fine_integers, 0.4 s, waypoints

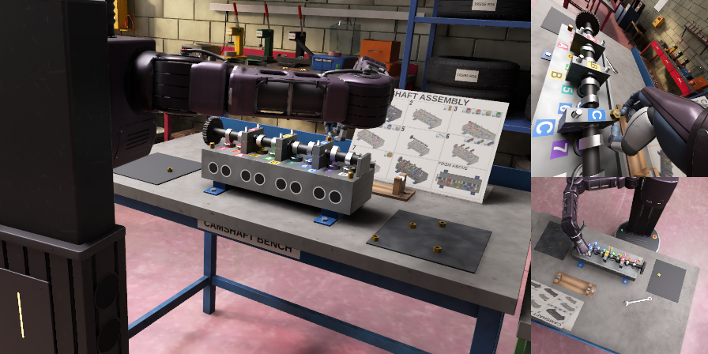R 501 -338 162, 0 0 -100, 73 68 0, 11, tips 16 24 90, 14 57 92, 5 37 62, -9 34 55, -18 34 49. Base. Camera -676 -611 445, 89 34 -31, 37 -93 5
50120,-33780,16218,-12488,-28796,-42,1058,1560,2375,9043,1436,5734,9223,540,3651,6187,-850,3384,5546,-1835,3350,4920,0,0,0

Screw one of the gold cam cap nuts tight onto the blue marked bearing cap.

51152,-31742,16205,-12512,-28792,-39,944,1442,2394,9008,1456,5522,9163,540,3659,6128,-855,3384,5550,-1796,3355,4873,9,-36,-14
